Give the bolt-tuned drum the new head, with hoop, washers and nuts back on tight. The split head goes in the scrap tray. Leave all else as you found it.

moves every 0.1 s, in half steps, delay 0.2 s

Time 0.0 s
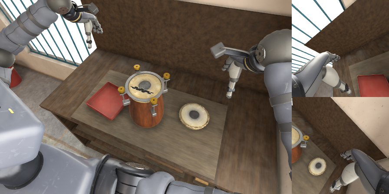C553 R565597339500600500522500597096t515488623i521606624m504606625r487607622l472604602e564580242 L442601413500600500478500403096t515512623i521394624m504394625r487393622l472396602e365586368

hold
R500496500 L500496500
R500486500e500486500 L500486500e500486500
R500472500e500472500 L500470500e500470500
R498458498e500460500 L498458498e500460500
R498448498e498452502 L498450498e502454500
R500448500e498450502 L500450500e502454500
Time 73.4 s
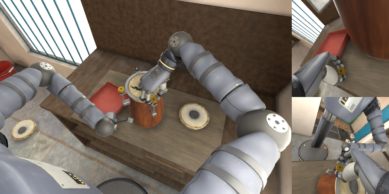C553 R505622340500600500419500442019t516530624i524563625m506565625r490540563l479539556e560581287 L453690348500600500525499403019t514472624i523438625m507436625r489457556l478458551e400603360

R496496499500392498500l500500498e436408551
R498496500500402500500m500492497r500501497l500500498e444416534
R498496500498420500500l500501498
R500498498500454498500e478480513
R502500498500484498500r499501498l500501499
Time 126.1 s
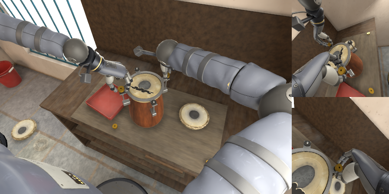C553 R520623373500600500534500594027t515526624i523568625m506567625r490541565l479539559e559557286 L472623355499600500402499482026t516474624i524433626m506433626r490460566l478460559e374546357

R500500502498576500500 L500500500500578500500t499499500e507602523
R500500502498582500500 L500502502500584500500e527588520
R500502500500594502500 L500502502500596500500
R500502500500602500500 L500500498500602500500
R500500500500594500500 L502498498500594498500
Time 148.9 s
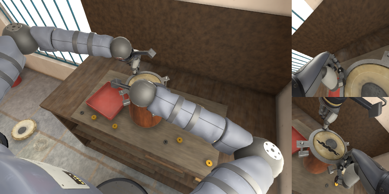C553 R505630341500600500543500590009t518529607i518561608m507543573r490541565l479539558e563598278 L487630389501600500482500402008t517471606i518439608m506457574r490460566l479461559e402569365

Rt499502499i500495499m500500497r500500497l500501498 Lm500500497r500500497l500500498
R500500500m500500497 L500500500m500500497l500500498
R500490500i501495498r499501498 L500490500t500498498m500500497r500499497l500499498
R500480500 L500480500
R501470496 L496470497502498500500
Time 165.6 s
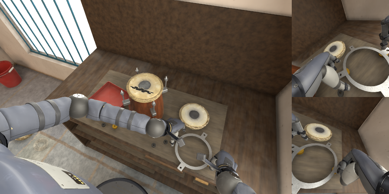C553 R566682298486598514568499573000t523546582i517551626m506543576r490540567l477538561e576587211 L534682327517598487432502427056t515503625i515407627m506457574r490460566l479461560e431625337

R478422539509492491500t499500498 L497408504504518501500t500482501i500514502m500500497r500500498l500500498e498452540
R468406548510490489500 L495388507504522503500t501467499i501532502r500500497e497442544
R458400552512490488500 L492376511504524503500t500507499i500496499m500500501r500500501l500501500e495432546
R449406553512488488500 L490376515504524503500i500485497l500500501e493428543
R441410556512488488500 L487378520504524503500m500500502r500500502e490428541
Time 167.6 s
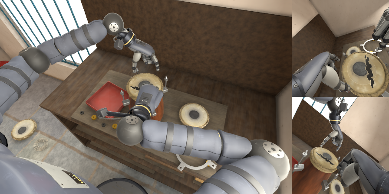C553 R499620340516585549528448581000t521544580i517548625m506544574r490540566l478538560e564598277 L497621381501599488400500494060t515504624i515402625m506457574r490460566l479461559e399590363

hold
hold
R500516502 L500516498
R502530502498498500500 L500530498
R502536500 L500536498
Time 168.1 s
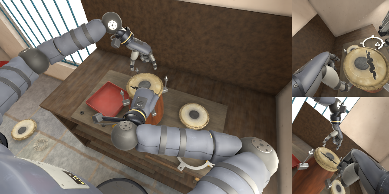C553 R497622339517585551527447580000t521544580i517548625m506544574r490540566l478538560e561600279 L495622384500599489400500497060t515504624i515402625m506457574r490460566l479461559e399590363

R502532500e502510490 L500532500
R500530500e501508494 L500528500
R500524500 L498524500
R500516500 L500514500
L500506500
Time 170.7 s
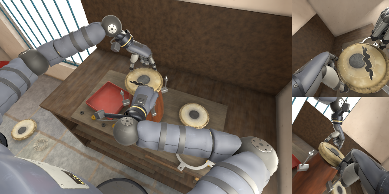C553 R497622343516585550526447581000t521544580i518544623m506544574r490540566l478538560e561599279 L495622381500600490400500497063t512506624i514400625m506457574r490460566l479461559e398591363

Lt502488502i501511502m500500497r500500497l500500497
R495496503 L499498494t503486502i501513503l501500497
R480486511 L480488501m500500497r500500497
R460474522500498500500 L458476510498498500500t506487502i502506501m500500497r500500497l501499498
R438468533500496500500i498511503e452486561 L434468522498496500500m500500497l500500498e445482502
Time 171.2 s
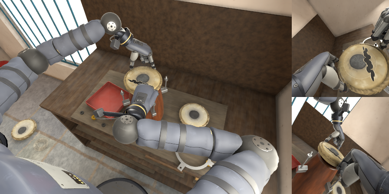C553 R497621343516585550526447581000t521544580i518545623m506544574r490540566l478538560e561599280 L495621382500600490400500497058t510504624i514405627m506457572r491460564l479461557e398591363

R423470539502494498500e439486570 L417472528500494500500t507489502i502506501m500500497r500500497l500500498
R417480542502494498500e431492568 L410482531500494500500t507488502m500500497r500500497l500500498
R415492542500494500500i498512503e426500561 L410494531498496500500
R417508542500494500500e425506551 L412508531498496500500t507488502m500500497r499499497l500499498
R419522542502496500500e429514542 L413524529500496500500
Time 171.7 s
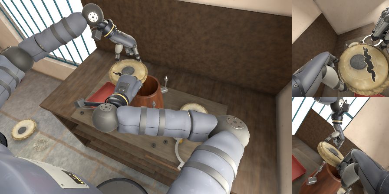C553 R481615350515585551523447582000t521544580i518544623m506544574r490540566l478538560e548597295 L478615389501600490400500492057t510503624i514407627m506456567r491460560l479460554e383588363

R423540539502496500500i498513504e432520532 L419540528500496500500
R430552536502494500500e438522523 L425552525500496500500t508488502i501504501m500499498r500499499l500499499
R438566533i498514504 L434566520498496500500
R449576529502496500500i497516504 L445578516498496500500
R458584524502496500500e458566485 L455586513t509489502r500498499
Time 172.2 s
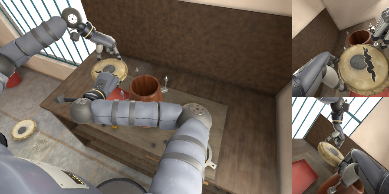C553 R460623360513585551519447583000t521544580i518545623m506544574r490540566l478538560e530601305 L455622398502600491401501488057t510503624i513407627m506456564r490459557l478459552e367591358

R464588521502496500500i497516504e461592466 L462590510500498500500
R471592518502496500500i497516504e463602452 L469594505500496500500
R477594517502496500500e464598444 L475598502
R482596513e463592436 L484600500500498500500
R486598510502498500500e463582436 L488602496
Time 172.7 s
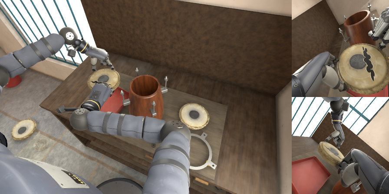C553 R449645365511585552516447583000t521544580i517547624m506544574r490540566l478538560e519619299 L443644403503600491401501485056t510502625i513405627m506455563r490457556l478458551e360598353

R491600509i497516504e469558449 L493602495
R493594507502498500500e474542460 L497600493498498500500
R495578507e475534464 L499584494
R497558506 L501564492
R497530506 L503536490
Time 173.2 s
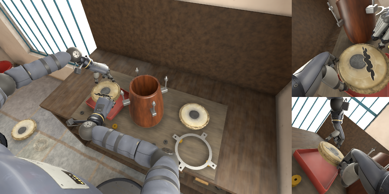C553 R446670366511585552515447583000t521544580i517548624m506544574r490540566l478538560e511638285 L439670405503600491401501483056t510502625i512405627m506455563r490457556l478458551e362607350

hold
Lt510490502i502506501
hold
R499500504i498514503 L505506491
R503514505 L508520489
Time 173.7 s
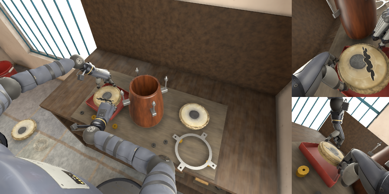C553 R446679366511585552515447583000t521544580i517548624m506544574r490540566l478538560e508641281 L438678405503600491402501483056t510502625i512405626m506455563r490457556l478458551e364611349

R505528505i498513503 L510536489
R503534505i498514503 L510548489
R499532504 L505548491
R497524504 L503540492
R498514502 L503528494
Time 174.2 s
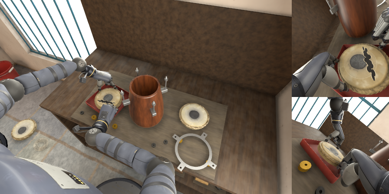C553 R447684366511585552515447583000t521544580i517547624m506544574r490540566l478538560e508642280 L439684404503600490402501483057t511503625i512407627m506455563r490457556l478458551e367614349

R500508502
Rt500499501i498515503 L505506495
Rt500498501i498515503 Lt507488502i501502501
R499506504500500498500
Rt500497502
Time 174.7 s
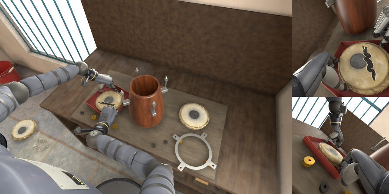C553 R447687366510585552515447583000t521546579i517548624m506544574r490540566l478538560e507643279 L439689405503600491401501483057t512503625i513408627m506455563r490457556l478458551e369616348

Li501505501
Lt505492501i501504501
R500506500t500496502 L505506497t502498500i500501500
R501506496 L504506499t500501500i500499500
R501506494t499496502 L502504500
R503506494 L500504502
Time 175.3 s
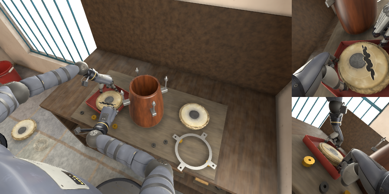C553 R447687365511585552514447584000t521545580i517550625m506544574r490540566l478538560e507643279 L440689405503599490401501483057t511502624i512406627m506455563r490457556l478458551e370616348

R503508494t499496502i498509502e498510484 L499504504i501500500
R503508494i499508502e495512479
R503508494i499507501e496508485 L500502502t502499500
R503504496i499504501 L500500502i500501500
R502490498i500502500 L500484502t501498501
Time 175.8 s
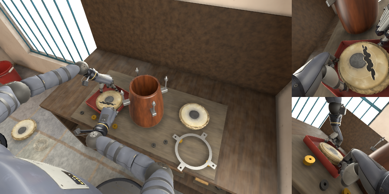C553 R447687364511585552514447584000t521544580i516558627m506544574r490540566l478538560e507644277 L439690405503599490401501483058t511503625i513406627m506455563r490457556l478458551e371617349

R502470500i500501500 L502464500i500498500
R492450501t500501500i501495499 L502448500t500502500m500500502r500501501l500501501e477472507
R484444500t500502499i501493499 L500444498t501503500i501495499m500501504r500500503l500502502
R478452499 L498452500t502504499i501495499m500500506r500501504l501502503
R476466500i501494498 L500468500t502503499i501495499m500500506l501501505
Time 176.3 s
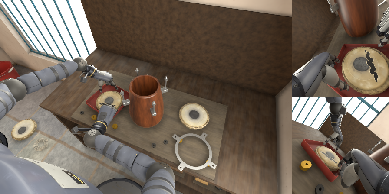C553 R446680364511585552514447583000t521542582i516557627m506544574r490540566l478538560e507644277 L440682406503599490401501483057t512503625i513406627m506456564r490458557l478459552e368613349

R484484500i501494498 L500484502t502502499i501496499m500500506r500502506
R494496499 Lm500501505l500500502
Ri500501501 Li501498500r500501505l500500502
Ri500502501 Lt501501500m500500502r500500502
R500500500 Ll500500502
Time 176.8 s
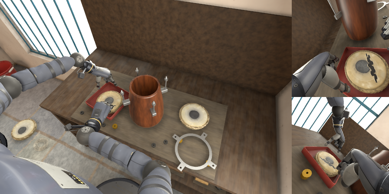C553 R442674364511584552514447583000t521544581i518546624m506544574r490540566l478538560e505644278 L439676406503599490401501483062t514507624i515402626m506457573r490460564l479461557e365610350

Lr500500501
Rt500501502i499503501
Rt500499517i498517504
Rt497481538i497538504
Rt495458540i498549499
Rt495448525i499541496l501501500
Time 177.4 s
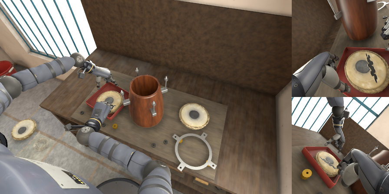C553 R442674364511584552514446583000t521545585i517553626m506544574r490540566l478538560e505644278 L439676406503599490401501483065t515508624i515399625m506456574r490460566l478461559e365610350

Rt497461506
Rt499480498
Ri501503499
hold
Lt505497501i500497499m500500501
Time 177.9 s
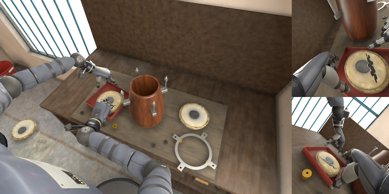C553 R442674364511584552514446583069t515490624i515604624m506544574r490540566l478539560e505644278 L439676406503599490401501483065t515508624i515399625m506456574r490460566l478461559e365610350

Lt531479501i502489496m499501515r500501505l500500501
Lt555450489i506473487m497471545r498493532l500501514
Lt553425469i509467479m497418544r494453553l493479541
Lt519415454i509471478m499398514r491408534l483435537
Lt487434460i506482483m501423486r491409502l479422513
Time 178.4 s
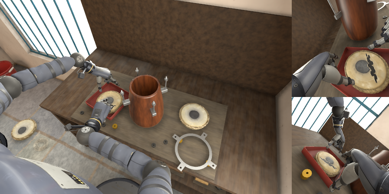C553 R442674364511584552514446583071t515488623i516604624m506544574r490540566l478539560e505644278 L439676406503599490401501483052t547488625i517387621m505455595r491461576l478462563e365610350

Li503491491r499444482l486441488
Lt490489494i500500499m500493494l496477487
Lt496505505i494523518m499519511r503505503l500495496
Lt494520512i491555529m499567515r503543517l502517510
Lt482534512i492579522m501596483r505586498l511559509
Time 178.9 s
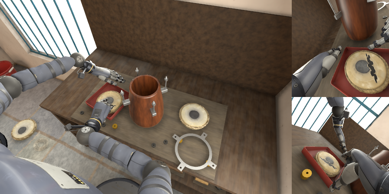C553 R442674364511584552514446583071t515488623i516604624m506544574r490540566l478539560e505644278 L439676406503599490401501483028t560399576i526359600m504352608r482361604l459382590e365610350

Lt471543502i498571507m503578458r506585461l517576480
Lt472537494i501541497m502537457r506552451l514557462
Li501514497l509521465
Lt489512495i500503499m500502493l504503486
Lt492504496m500500495r500501494l502500494
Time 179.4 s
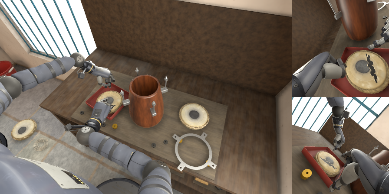C553 R442674364511584552514446583071t515488623i516604624m506544574r490540566l478539560e505644278 L439676406503599490401501483000t533443586i518449626m506455584r490458580l474459578e365610350

R502484498498498500500t500504501i499495501 L505486497502498498500t496501497r500500495l500500495
R505458495496496499500e518490513 L509464493504494499500t499500498
R510424489492494499500t500505501i500496500e529482521 L518436489507490497500t499500498
R518396487488490498500t500505501e544462541 L529414482509486497500t499500499
R527380484488488496500t500509502i500499500m500500498r500500498l500500498e553450549 L538402475511484496500
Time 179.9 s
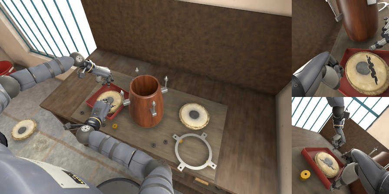C553 R443670363510585551513448584065t515491624i515597626m506544574r490540566l478539560e506643279 L440673405504600492402502481000t522456581i518452624m506456575r490460567l478462560e363609350

R537376483486488496500t500501500i500506498m500499500r500500499l501500500e550450542 L545402470511482496500
R551380486486488496500t500504501i500503500m500500499l501500499e550454530 L554406466509482493500
R563386485486488498500t500507501i500499500m500500497r500501498l500500498e555454525 L560408463509482493500
R577396485486488498500t500510501i500494501m500500497r500500497l500500497 L565414459509482493500
R591408488486488498500t500496499i500504499m500500502r500500501l500500501 L571420458509482493500
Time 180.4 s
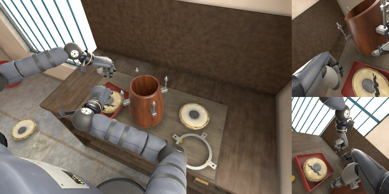C553 R451640359508590543503457590057t515497625i515595627m506543574r490540565l479539559e519632289 L451649399508600502406508467000t521456580i518453624m506456575r490460566l477462559e356600350

R604422492486486498500t500495499i500504499m500500503 L576426455509482491500
R614438493486486498500t500491498i500507498m500500503e591456473 L578430451509482491500
R622454494488488498500t500501500i499500500e595460458 L583438450507482491500
R626470497488488500500t500497499i500502499e583474444 L585444448507482491500
R628484499488486500500e573484434 L587450447509482491500
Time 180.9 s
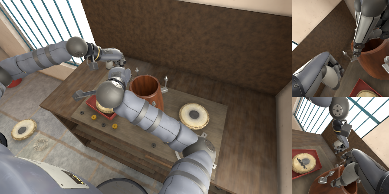C553 R476617356505595532491468594057t515498625i515596626m506544574r490540566l479539559e539620288 L470627388514598513413518454000t521456580i518453624m506456575r490460566l477462559e364598355

R629496502486486500500 L589456447509482491500
R631506504486488500500t500499500 L591464445507484491500
R630514508488488500500 L594474444507484491500e616504506
R628522509488486500500 L596484442509482491500e615502499
R628530511488486502500 L596494442510482489500
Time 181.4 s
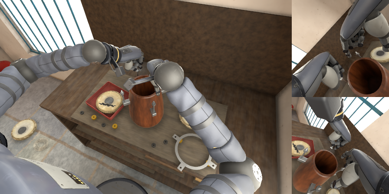C553 R510614356503598521479480596061t515495624i515598625m506543574r490540566l479539559e559614272 L494615374519595523424529442000t521456580i518453624m506456575r490460566l477462559e389600361

R625534513488486502500 L594508444508484489500
R623540515490486500500 L591524445508484489500
R621544518490488500500 L585542448508484489500
R618548522488488500500 L578560451508484487500e580534454
R611550529490486500500 L565572459508486487500e564536453
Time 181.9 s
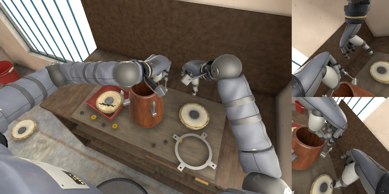C553 R543622359499599511467490594061t515495624i515598625m506543574r490540566l479539559e567609261 L519614360523591533437540434000t521456580i518453624m506456575r490460566l477462559e419603356

R600554535490486500500 L549582469508486489500e545540454
R585550537490490500500 L536580477506488489500e536524465
R566540532492492501500 L525564484505490491500e526508478
R541526522496494499500 L514542490503494494500e517506484
R519512511 L505520495
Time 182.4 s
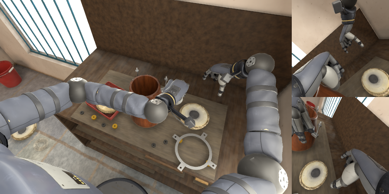C553 R571635367496600500457498590061t515495624i515598625m506543574r490540566l479539559e564604272 L536633350527586543450551429000t521456580i518453624m506456575r490460566l477462559e435612345

L500504498500500498500
R500500498
hold
R500502500 L500502502
R500508500e500510502 L500510500e500508500
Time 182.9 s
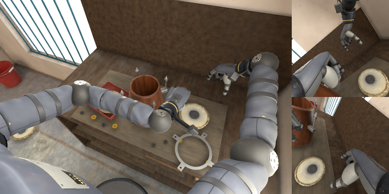C553 R577638369496600498454500589061t515495624i515598625m506543574r490540566l479539559e561600279 L538639349529585545454553429000t521456580i518453624m506456575r490460566l477462559e438613343

R500520500e500522502 L498522500e500522500
R500534500e500534500 L498534500e500534500
R500542500e500540500 L500542502e500540500
R500552500e498546500 L500552500e500546498
R500548500e498544500 L500548500e500546498
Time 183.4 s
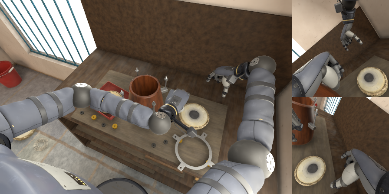C553 R577643369497600498454500589061t515495624i515598625m506543574r490540566l479539559e561604279 L538643349529585545454553429000t521456580i518453624m506456575r490460566l477462559e437617343

R498542500e500542500 L500542500e500542498
R498536500e500538500 L500534500e502538500
R500538500e500538500 L498538500e502538500
R500540500e500540502 L500540500e500540500
R500540500e500540500 L500540500e500540500
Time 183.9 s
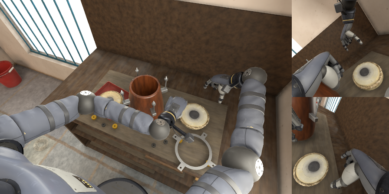C553 R577655369497600498454500589061t515495624i515598625m506543574r490540566l479539559e561616279 L538655349529585545454553429000t521456580i518453624m506456575r490460566l477462559e437628342

R500540500e500540500 L500540500e500540500
R500536500e500538500 L500536500e502540500
R500536500e500540500 L500538500e502540500
R498540500e500542500 L498540500e500542500
R500542500e500542500 L498542500e500542500
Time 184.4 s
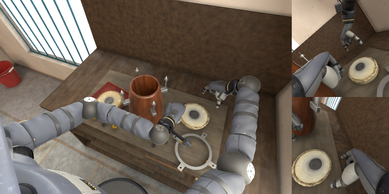C553 R577666369497600498454500589061t515495624i515598625m506543574r490540566l479539559e561626279 L538666349529585545454553429000t521456580i518453624m506456575r490460566l477462559e437639342

R500542500e500542500 L500542500e500542500
R500540500e500540500 L500540500e502542500
R498538500e500540500 L500538500e502540500
R500528500e502536500 L500530500e502534502
R500518500e502524500 L500518500e502524502
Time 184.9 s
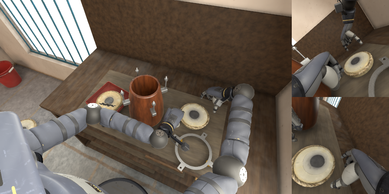C553 R577677369497600498454500589061t515495624i515598625m506543574r490540566l479539559e561638279 L538677349529585545454553429000t521456580i518453624m506456575r490460566l477462559e437650342

hold
hold
hold
hold
hold
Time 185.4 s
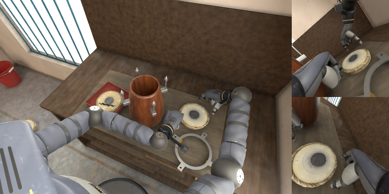C553 R577681370497600499454500589061t515495624i515598625m506543574r490540566l479539559e561643279 L538681349529585545454553429000t521456580i518453624m506456575r490460566l477462559e438655343

R500516498 L498516500
R501530496 L498530500
R500534498 L498534502
R500530500 L500530502
R498528500 L500528500
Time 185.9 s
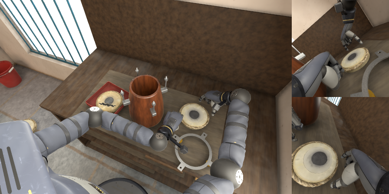C553 R577684369497600498454500589061t515495624i515598625m506543574r490540566l479539559e561644279 L538684349529585545454553429000t521456580i518453624m506456575r490460566l477462559e437657342

R498524500 L498524500
R500514500 L500514500
R500506500
hold
hold
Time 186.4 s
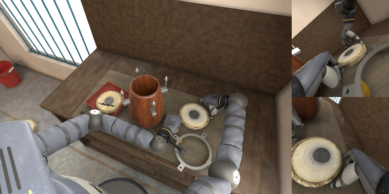C553 R577691369497600498454500589061t515495624i515598625m506543574r490540566l479539559e560646279 L537691350529585545454553429000t521456580i518453624m506456575r490460566l477462559e436660340

R496500499498500498500 L504500501
R492500499 L510500502498500502500
R490500497 L512498504
R492500497 L509498505
R494500497 L508498503e508494499
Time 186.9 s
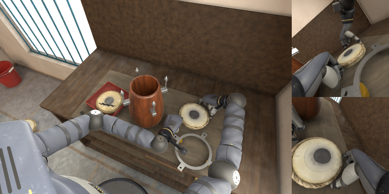C553 R576691369498600498454501589061t515495624i515598625m506543574r490540566l479539559e560647278 L539691350528585544454552428000t521456580i518453624m506456575r490460566l477462559e437659340

R494500497 L508500503e508492499
R494500497 L508500503i499498501
R494498497 L506500503i499498501
R494492499t503500500 L504494503i499496501
R496484499i502499501 L502484502i499494502
